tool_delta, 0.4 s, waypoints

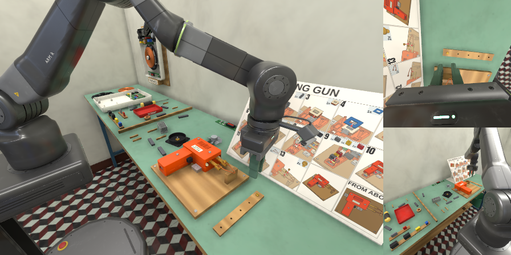R 148 315 346, -1 100 0, -66 0 -75, 19. Base. Camera 402, -3 47 88, 100 5 0

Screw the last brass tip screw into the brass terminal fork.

R514503530500501405500 B500499500
